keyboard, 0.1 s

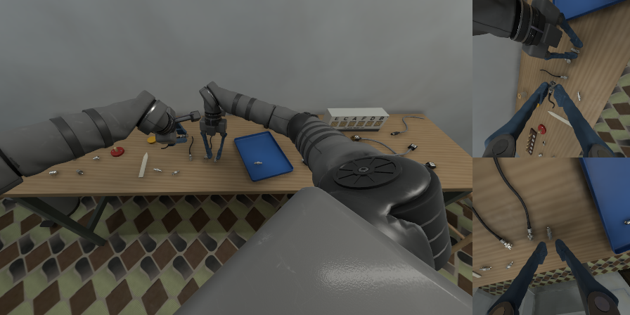R -94 596 536, -4 96 -26, 99 0 -15, 20. L -198 457 503, 3 81 58, 7 58 -81, 13. Camera 644, 0 75 66, 100 0 0

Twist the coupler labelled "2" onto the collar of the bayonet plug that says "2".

R> f7 w1 L> x13
